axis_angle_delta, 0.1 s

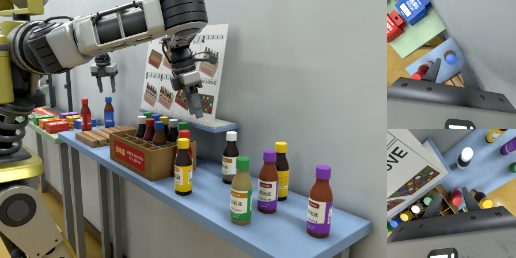R 425 -241 203, 24 -10 -97, -37 -93 0, 50. L 513 526 186, 19 18 -97, 70 -71 1, 50. Base. Camera -213 -1031 390, 61 76 -23, 78 -62 0

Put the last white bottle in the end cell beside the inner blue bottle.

right position: 1.6 -4.3 0.1; rotation: -0.01 0.02 1.00 9.0
left position: 0.0 0.0 0.0; rotation: 0.97 0.21 0.08 0.1
base: 0.0 0.0 0.0
